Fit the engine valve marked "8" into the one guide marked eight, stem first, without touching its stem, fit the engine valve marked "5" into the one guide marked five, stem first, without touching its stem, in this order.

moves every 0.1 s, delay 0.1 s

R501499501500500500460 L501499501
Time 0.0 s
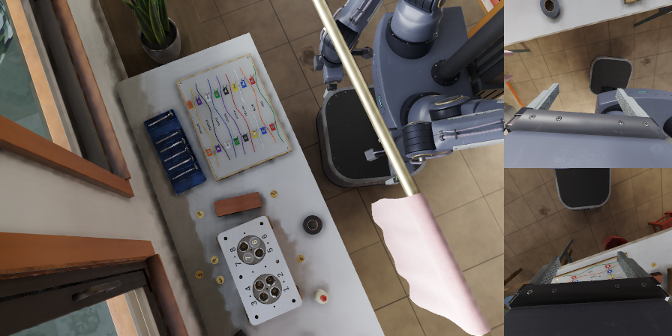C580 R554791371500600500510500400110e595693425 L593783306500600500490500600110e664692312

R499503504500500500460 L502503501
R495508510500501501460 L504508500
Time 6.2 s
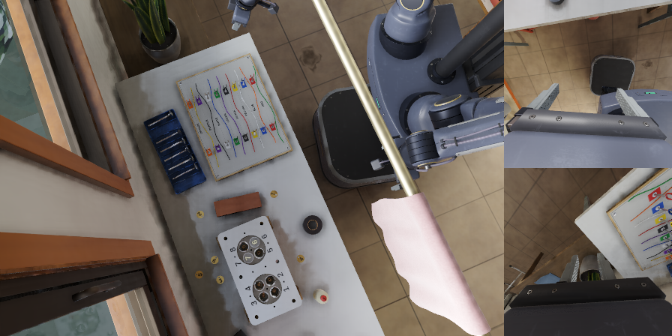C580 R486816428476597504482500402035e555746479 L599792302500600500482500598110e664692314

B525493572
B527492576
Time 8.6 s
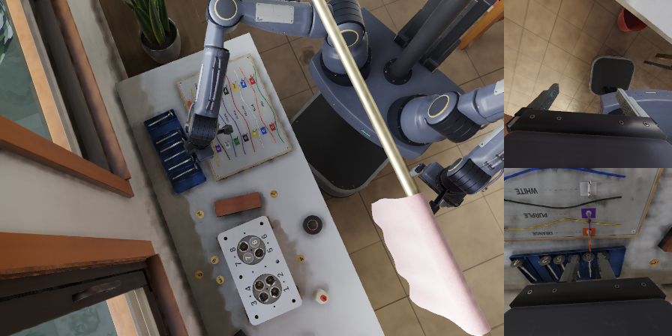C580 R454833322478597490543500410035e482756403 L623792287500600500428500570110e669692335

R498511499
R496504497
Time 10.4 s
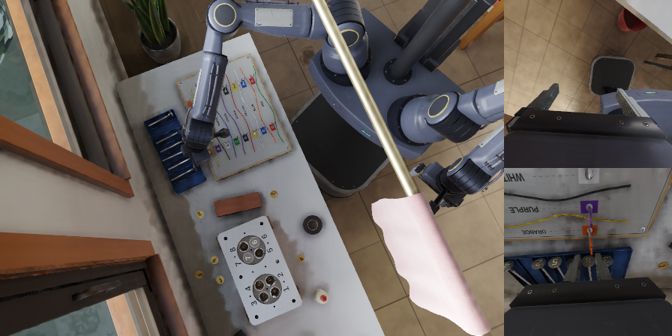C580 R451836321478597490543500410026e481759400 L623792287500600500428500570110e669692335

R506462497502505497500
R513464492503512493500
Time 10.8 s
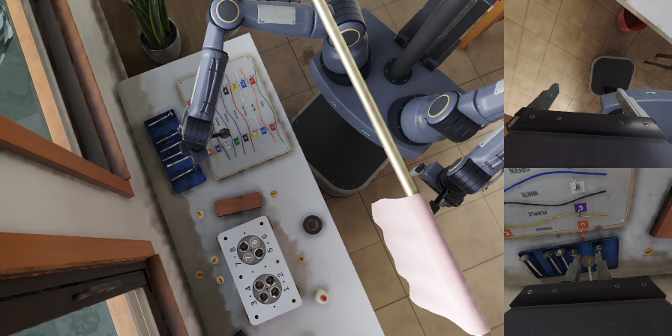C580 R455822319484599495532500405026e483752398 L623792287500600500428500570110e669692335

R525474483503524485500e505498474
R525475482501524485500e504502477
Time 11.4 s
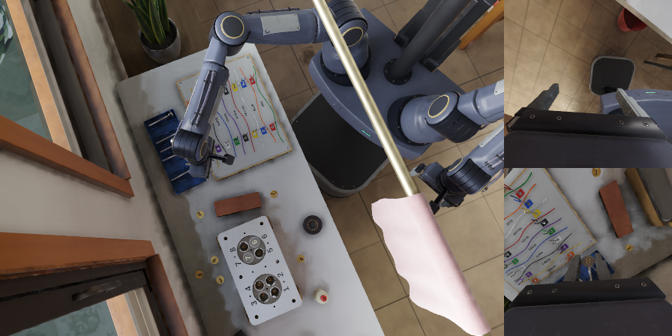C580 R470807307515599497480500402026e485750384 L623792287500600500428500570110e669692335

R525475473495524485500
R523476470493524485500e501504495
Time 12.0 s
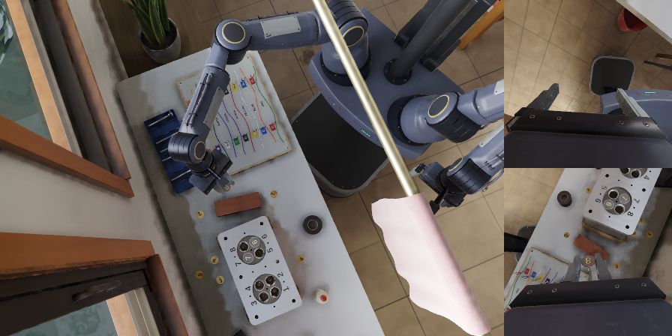C580 R484792286537587468435500424026e487751379 L623792287500600500428500570110e669692335

R517479448485521487500e501510491
R514481450485519489500e501511490
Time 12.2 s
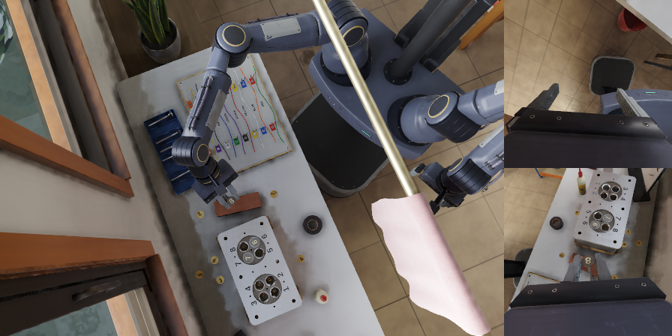C580 R487788275539580454424500435026e487751377 L624792287500600500428500570110e669692335

R512483455487517491500e502509491
R508487467490513494500
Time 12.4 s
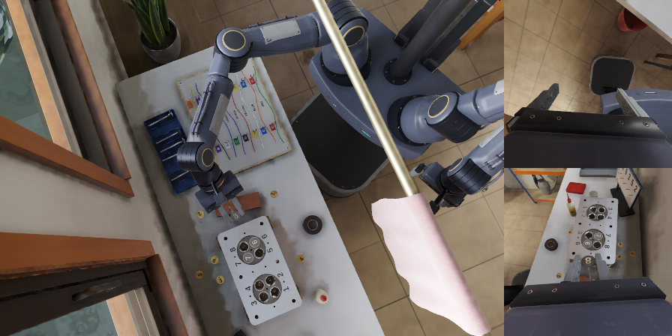C580 R490784265538571441416500446026e487754375 L623792287500600500428500570110e669692335

R505492479493508497500
R502496490496504499500
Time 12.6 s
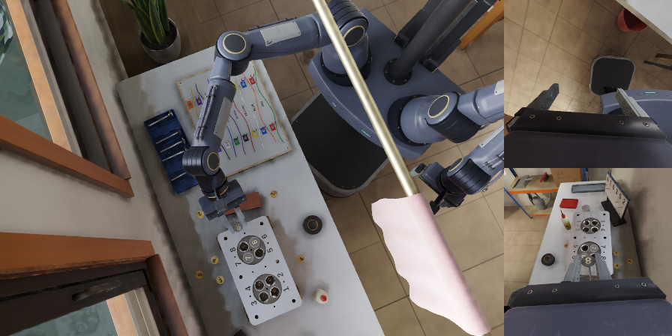C580 R491782259536566434412501453026e488755373 L624792287500600500428500570110e669692335

hold
hold
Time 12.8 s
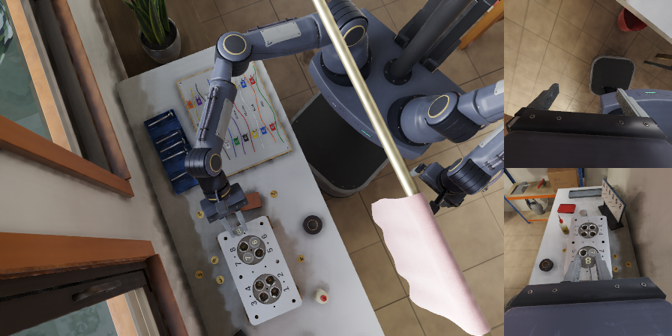C580 R491781257535564432411500455026e488755372 L624792287500600500428500570110e669692335

hold
hold
R501499501
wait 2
R501500498497501499500
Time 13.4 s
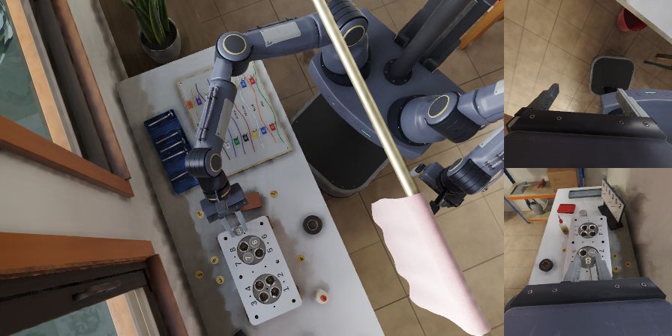C580 R491781257534565432411500455026e488755373 L624792287500600500428500570110e669692335

R502502495495503498500
R504504492492505497500
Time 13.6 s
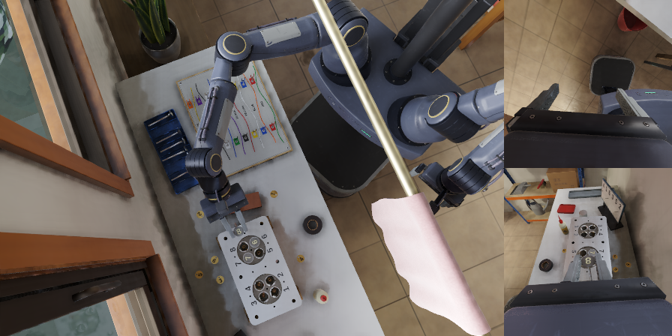C580 R491781256534564431410500455026e488755373 L624792287500600500428500570110e669692335

R505504489490506496500
R505505487487507495500
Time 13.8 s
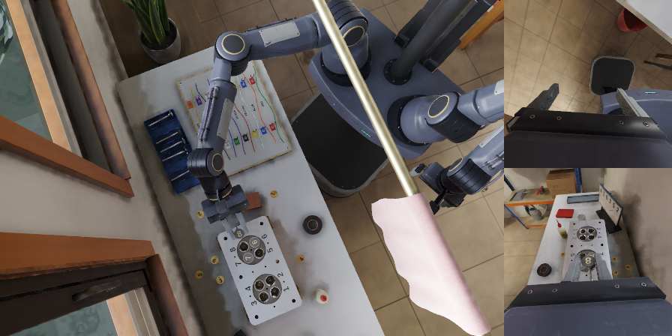C580 R492782255533559427409500459026e487757374 L623792287500600500428500570110e669692335

R505505486486507494500
R505505488487507495500
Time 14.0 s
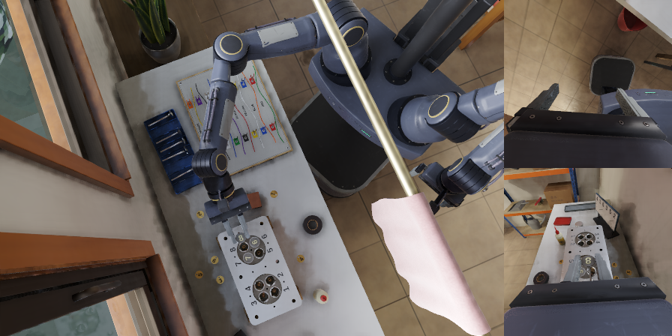C580 R493784252531551420407499463026e486761376 L624792287500600500428500570110e669692335

R504505490490506496500
R503509494493503498500
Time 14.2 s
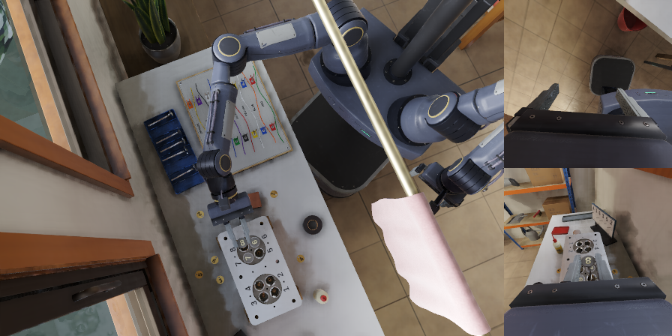C580 R494785249529542414405500468026e485766377 L623792287500600500428500570110e669692335

R502514497496502499500
R501515499e500516500
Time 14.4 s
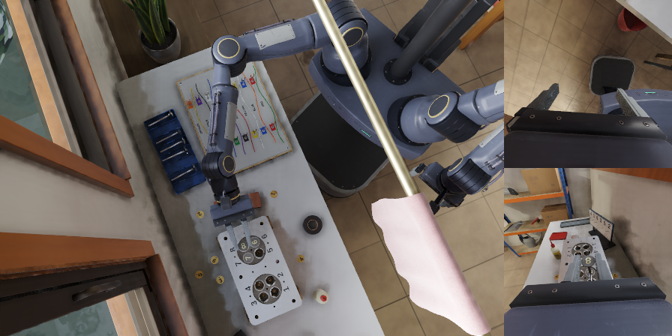C580 R494787247527537411404500471026e485769377 L624792287500600500428500570110e669692335

R500515500 Le500499499
R500514501
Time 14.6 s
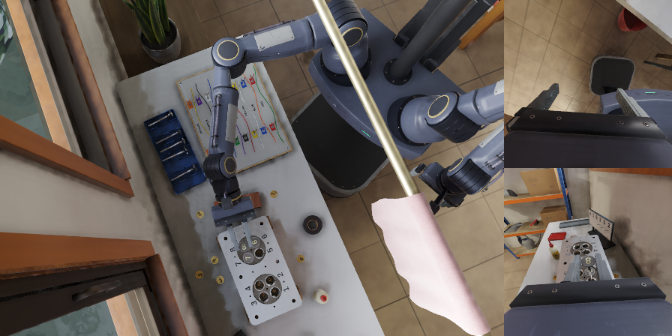C580 R494790247526536410404500472026e485772377 L624792287500600500428500570110e670692335

R500511501
R501507501
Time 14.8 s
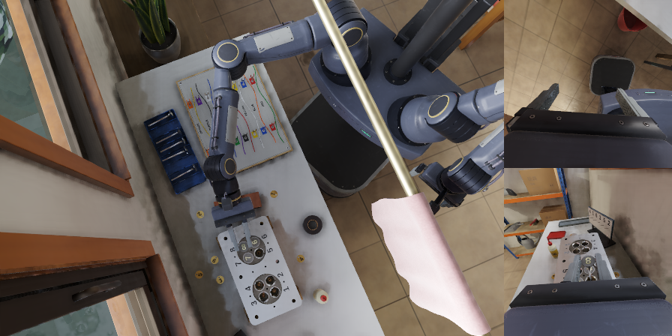C580 R494793247526536410404500472026e485774377 L623792287500600500428500570110e669692335

hold
R501499501
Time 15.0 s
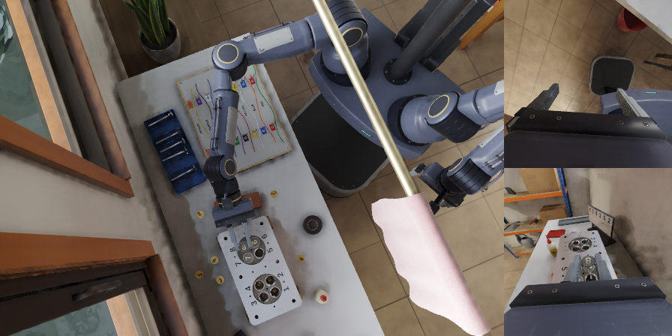C580 R494795247526536410404500472026e485775377 L623792287500600500428500570110e669692335

hold
hold
R500501501
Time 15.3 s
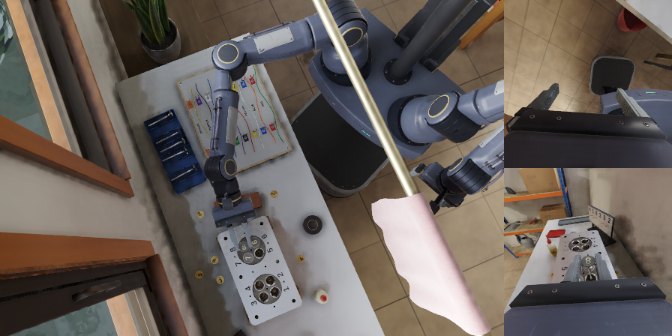C580 R494795247526536411404500472026e485775377 L624792287500600500428500570110e669692335

R500503501
R500504501
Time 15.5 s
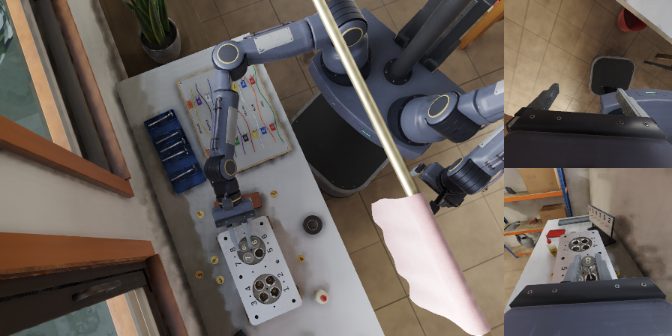C580 R494796247526536411404500472026e485776377 L624792287500600500428500570110e669692335

R501504501
R501504501
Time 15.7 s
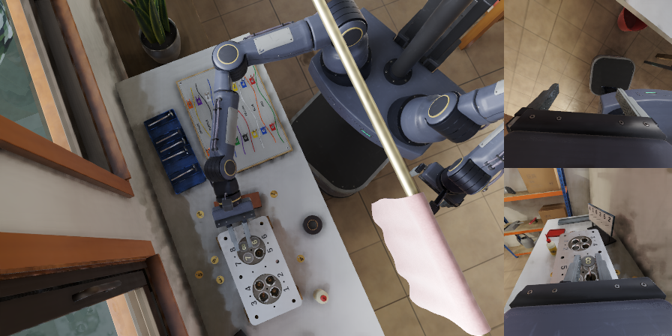C580 R494797247526536411404500472026e485776377 L623792287500600500428500570110e669692335

R501503501
R500503501
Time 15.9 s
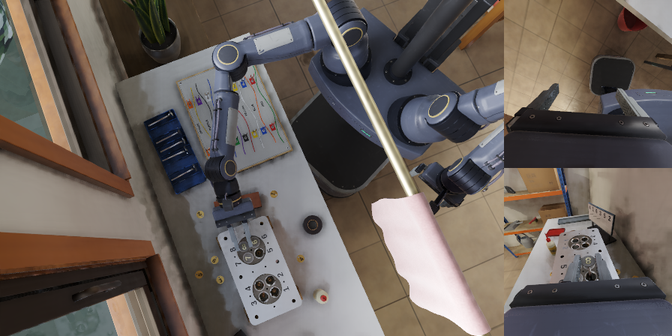C580 R494798247526536411404500472026e485777377 L624792287500600500428500570110e669692335

R500503501
R500503501
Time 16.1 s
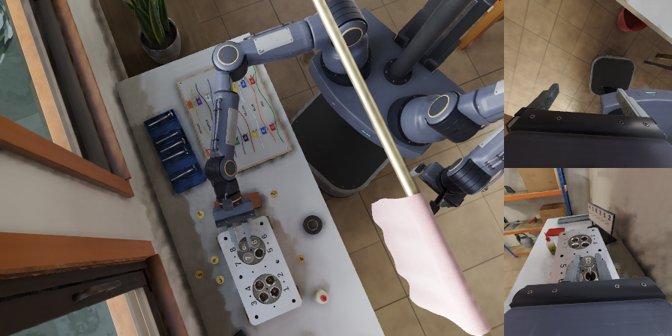C580 R494798247526536411404500472026e485777377 L624792287500600500428500570110e669692335

R500502501
R501503501
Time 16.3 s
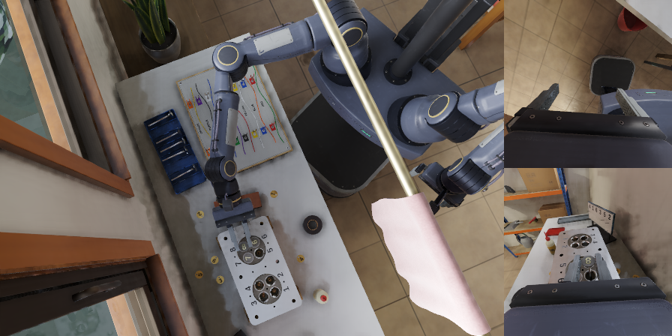C580 R494799247526536410404500472026e485778377 L624792287500600500428500570110e669692335

R501505501
R501506501
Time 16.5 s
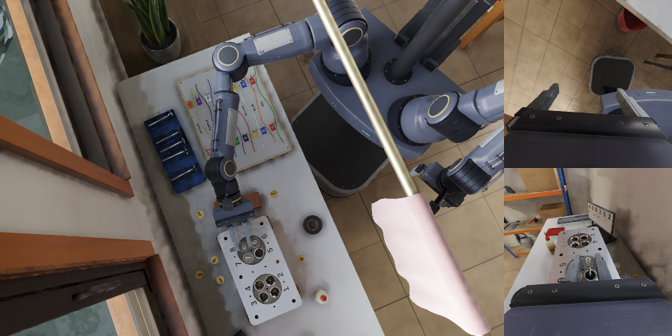C580 R494800247526536410404500472026e485778377 L624792287500600500428500570110e669692335

R501508501
R501507500
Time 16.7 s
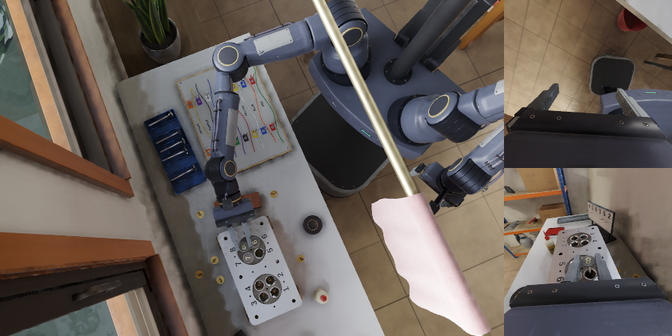C580 R494801247526535410404500472026e485779378 L623792287500600500428500570110e669692335

R501507501
R502506501e501508499
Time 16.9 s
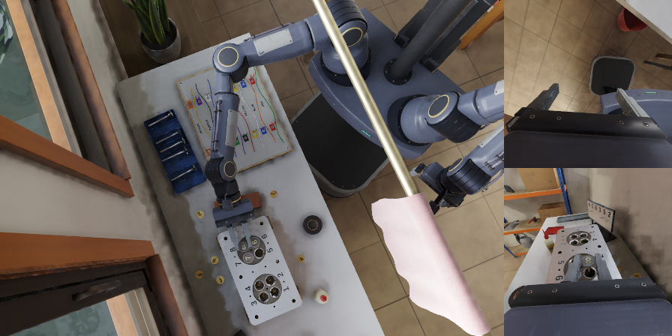C580 R494802247526536410404500472026e485780377 L623792287500600500428500570110e669692335

R502505501
R502504501500499500500
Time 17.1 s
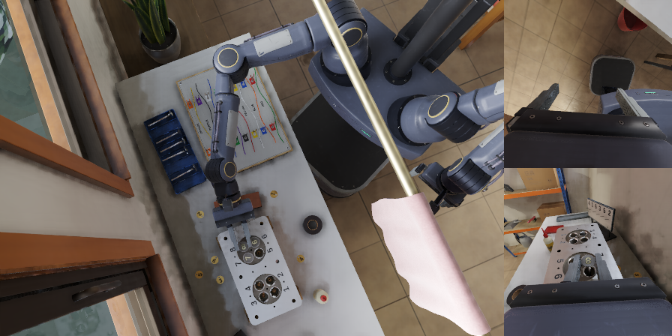C580 R494804247526536410404500472026e485781377 L624792287500600500428500570110e669692335

R502505501
R502507501
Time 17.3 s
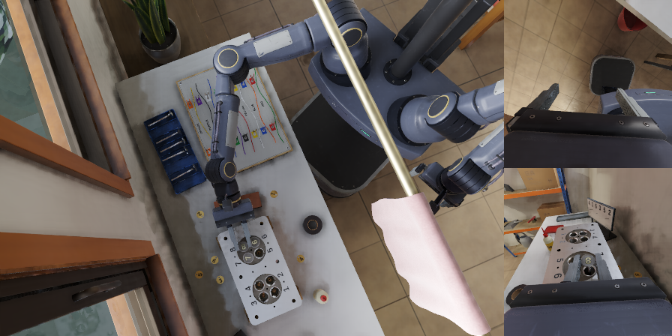C580 R494805247527536410404500471026e486783377 L623792287500600500428500570110e670692335

R502505501
R502505501
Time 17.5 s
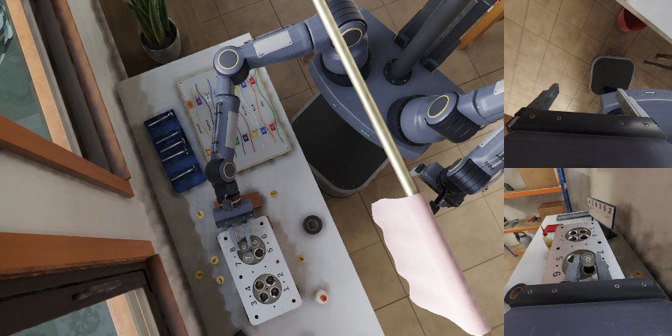C580 R494806247527536410404500471026e486784377 L623792287500600500428500570110e670692335

R502505501
R502505501
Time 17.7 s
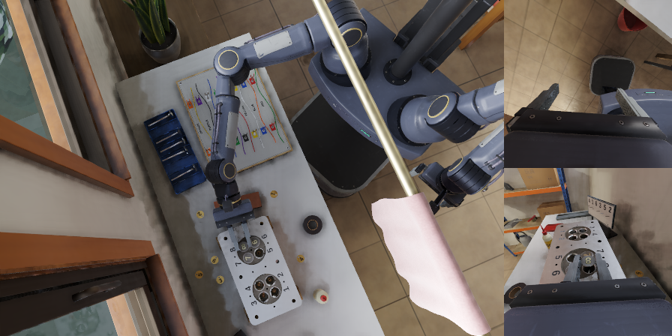C580 R494807247527536410404500471026e486784377 L623792287500600500428500570110e670692335

R502505501
hold
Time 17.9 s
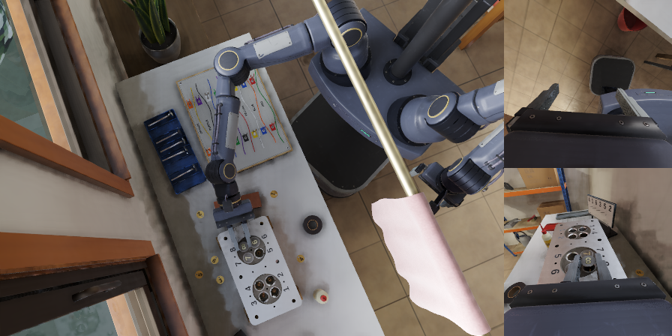C580 R494808247527536410404500471026e486785377 L623792287500600500428500570110e670692335

hold
hold
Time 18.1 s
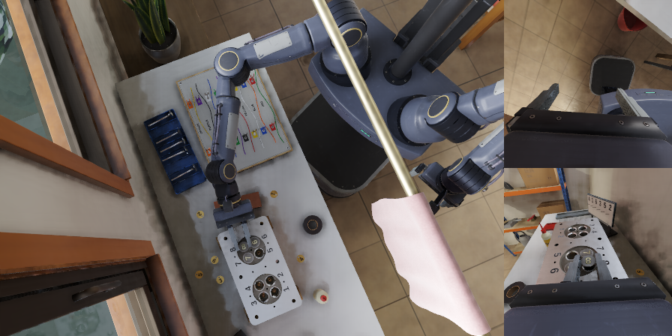C580 R494809247527536410404500471026e486785377 L623792287500600500428500570110e670692335

R502499501500500500510
R501499501
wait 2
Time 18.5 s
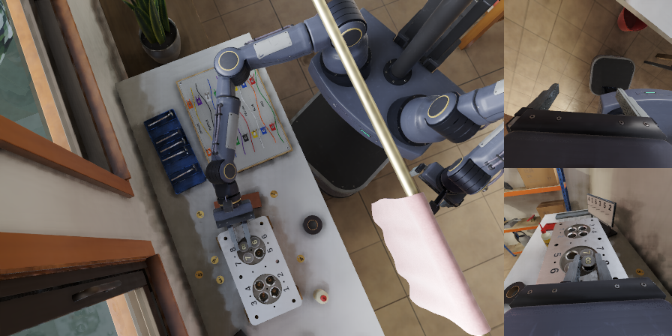C580 R494809247526536410404500472031e486785377 L624792287500600500428500570110e670692335

hold
hold
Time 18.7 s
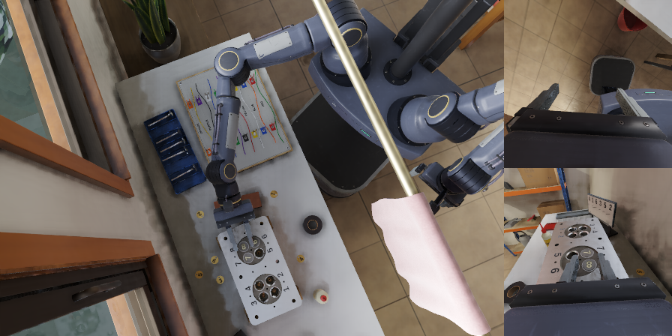C580 R494809247527536410404500471036e486785377 L624792287500600500428500570110e670692335

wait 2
R499491504502500501500
R498482508505500502500
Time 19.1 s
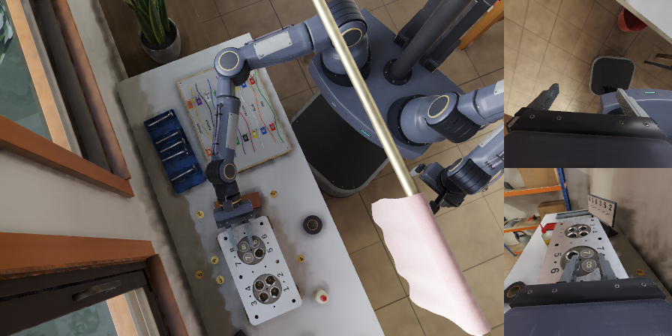C580 R494808247526537411404500471036e486784378 L623792287500600500428500570110e670692335

R496473517509498503500
R494471528513494504500e494459510
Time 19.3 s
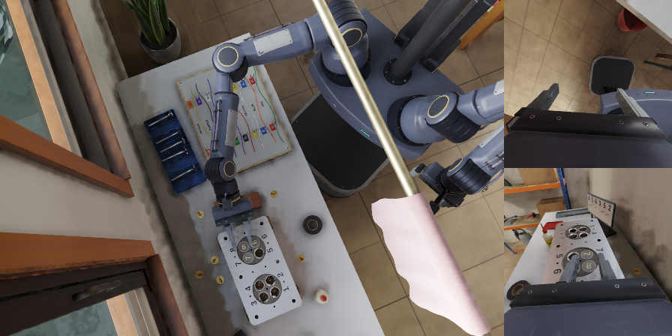C580 R493804249526541412404500471036e485780378 L623792287500600500428500570110e670692335

R489481541516489506500e495469514
R486495551518484508500e496477515 Le499499499
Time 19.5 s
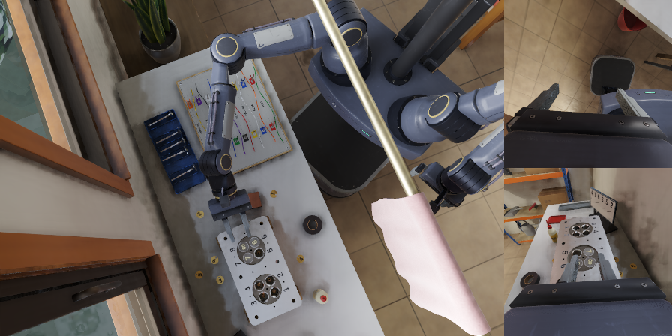C580 R492798256529550418406500466036e484771381 L624792287500600500428500570110e669692335

R484504557518481510500e497481513
R485506559518480510500e499483511 Le502505503
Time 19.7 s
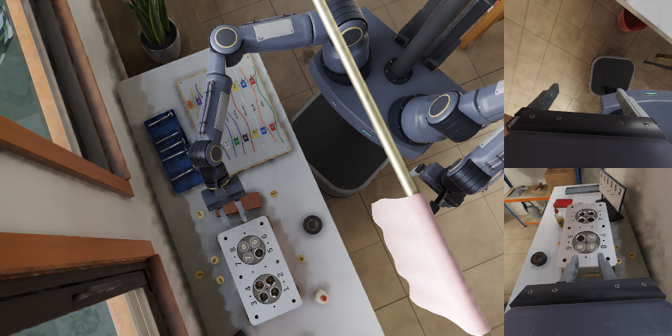C580 R488799266535562430411499455036e483766384 L623793287500600500428500570110e669690334

R483504559517479511500e500481509
R482507558516478512500e501483507
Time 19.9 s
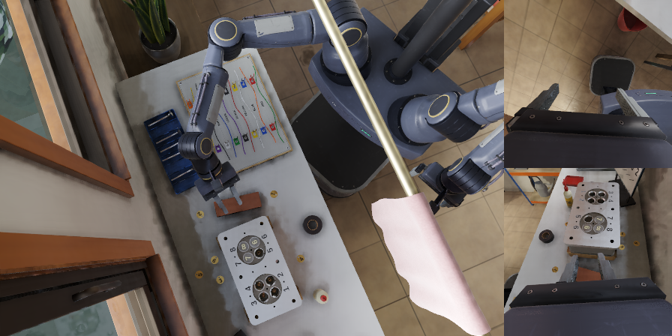C580 R485800279539573443418499443036e483762387 L623792287500600500428500570110e669691335

R481507554514478513500e501484506
R481508551513478514500e501486505
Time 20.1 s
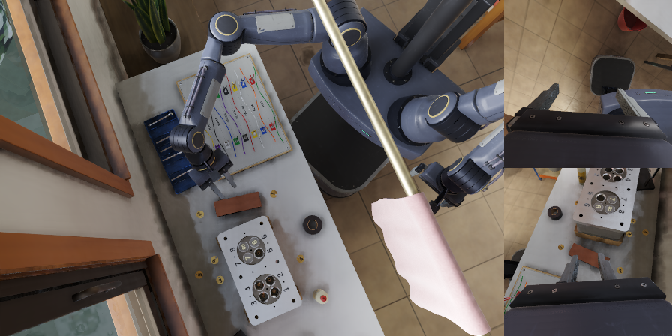C580 R482801290540581457428499431036e483758389 L623792287500600500428500570110e669692335

R480509547512478515500e501488503
R480509543511478515500e502488504
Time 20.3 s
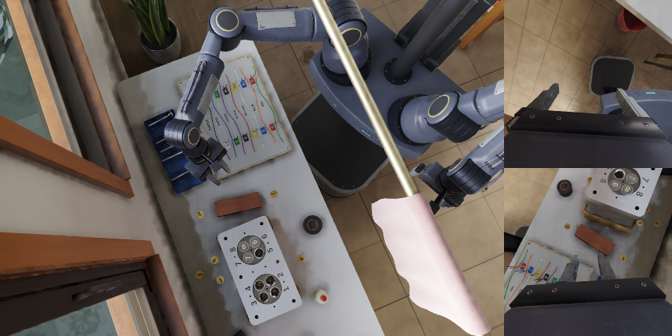C580 R478803300537588471439499421036e483755391 L623792287500600500428500570110e669691335

R479510540509477515500e501491505
R478510537507476515500
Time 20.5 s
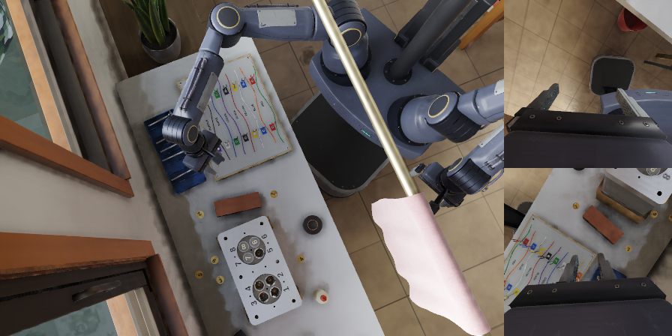C580 R473805309531594483452499412036e483753392 L623792287500600500428500570110e669692335

R477511533506476515500
R477511529504477515500
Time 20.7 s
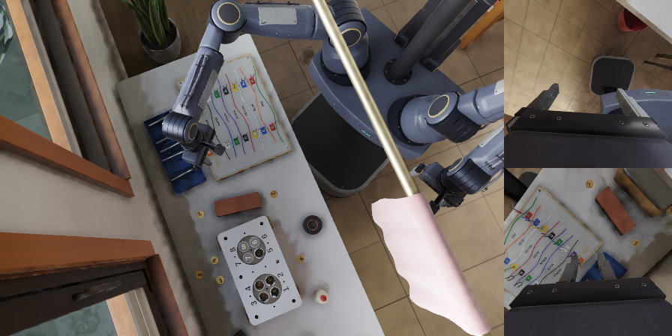C580 R469807316522597492468499405036e483751394 L623792287500600500428500570110e669692335

R477511526503477515500e500496514
R477511524502477515500e499499516
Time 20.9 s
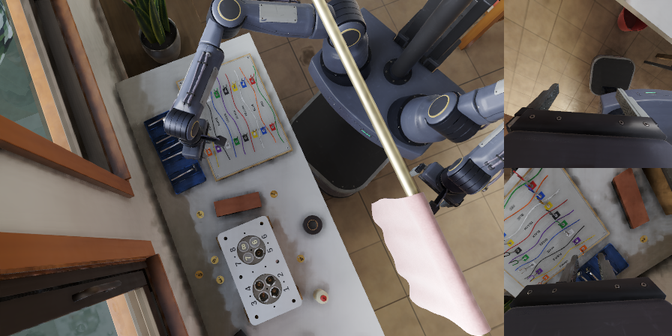C580 R464809322513599497485499401036e484749396 L623792287500600500428500570110e669692335

R477511523500476515500
R477511522498476515500
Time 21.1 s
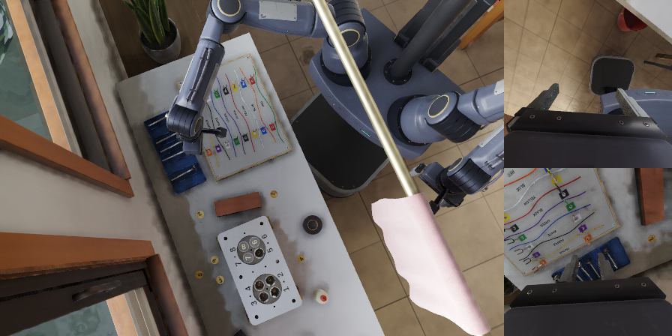C580 R459812327502600500502500400036e483749400 L623792287500600500428500570110e669692335

R477511522497477515500
R478511520497478514500
